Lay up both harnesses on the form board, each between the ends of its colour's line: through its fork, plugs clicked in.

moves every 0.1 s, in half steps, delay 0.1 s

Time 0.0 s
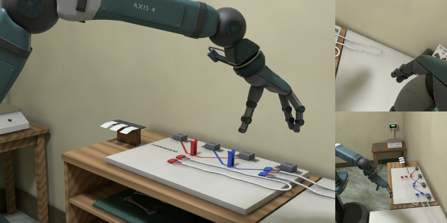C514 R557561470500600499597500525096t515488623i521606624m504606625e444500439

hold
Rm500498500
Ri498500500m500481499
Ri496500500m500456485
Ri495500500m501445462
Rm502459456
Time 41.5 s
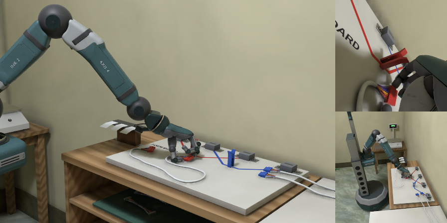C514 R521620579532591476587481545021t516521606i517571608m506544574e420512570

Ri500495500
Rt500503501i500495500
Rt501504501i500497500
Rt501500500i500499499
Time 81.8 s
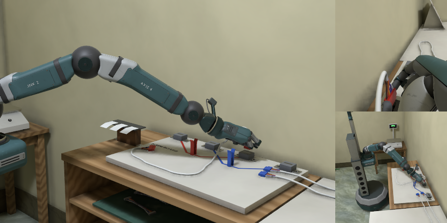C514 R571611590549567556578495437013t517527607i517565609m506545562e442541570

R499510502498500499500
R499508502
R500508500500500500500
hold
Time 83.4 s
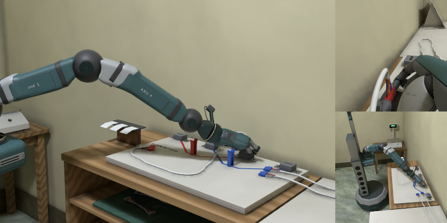C514 R570616590550567556578494438013t520527607i517565609m506545562e443544570

R498518499
R498510499
R500504500
R500496500t500519491i504480488
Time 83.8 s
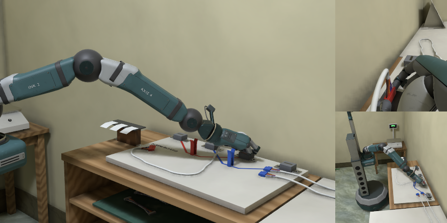C514 R570616590549567555578494438013t519527607i517565609m506545562e443544570

Rt500507497i501492497
Rt500499500i500501500
R500496500t500496500i499503500
Rt500494500i499505500
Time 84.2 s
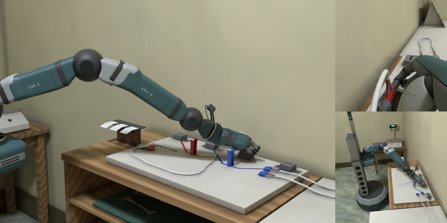C514 R570616590549568555578495438013t519527607i518565609m506545562e443543570

Rt498490501i499510498m500499505
Rt498495499i499507498m500499506
Rt498499499m500501507
R496496498i500499500m500500506
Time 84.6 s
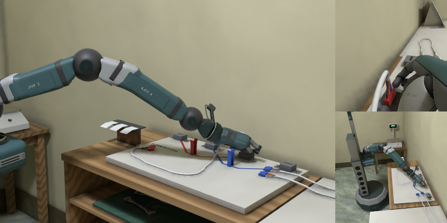C514 R570615590549567556578495438026t518518608i516575608m506544566e443543570

R486480487500502500500i500499500m500500505
R474460472496502500500m500499504
R465438463481494502500
R462428459464484505500
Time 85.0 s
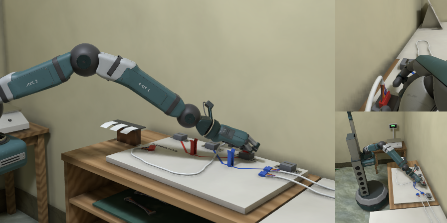C514 R568613588549568555578495437025t517519606i516574607m506544573e441537569

R465430457449474509500
R473440454441468511500
R490464457440464513500
R500486458439460515500
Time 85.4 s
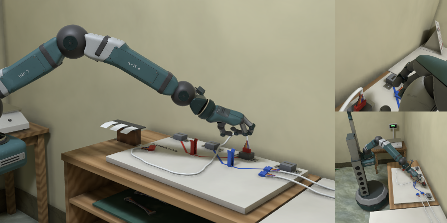C514 R560598577537586536588480456024t517519606i516574607m506543574e433525566

R508500460439458515500
R510504461440456513500
R512510461442454510500
R516516463444452506500
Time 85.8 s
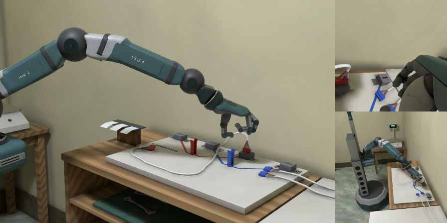C514 R560597566521598503598479495024t517519606i516574607m506543574e435528563

R520524468445452500500
R526530473445452494500
R534540476444454486500
R538548481443456481500
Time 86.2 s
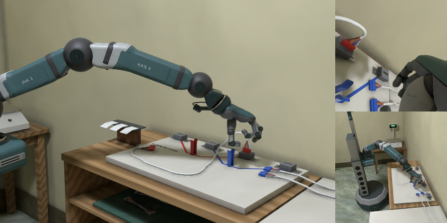C514 R565601558525592470592487537024t517519606i516574607m506543574e440536562

R540552482442458478500
R536548484443462479500
R523532489464476487500
R508510497487492496500
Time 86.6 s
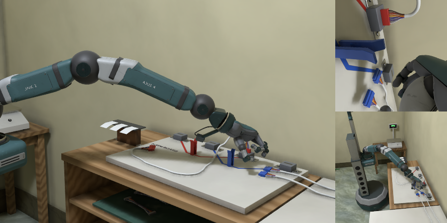C514 R574611553550568447574498567024t517519606i516574607m506543574e444545562

hold
hold
R503516490500502500500
R507530481
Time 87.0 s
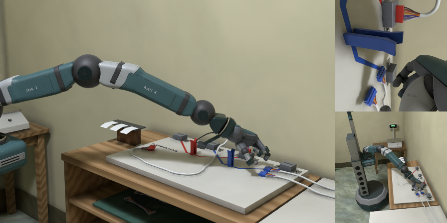C514 R575612553553564445572500570024t517519606i516574607m506543574e445547562

R507536481500502500500
R503530488501502498500
R495520491
R491512491500502500500
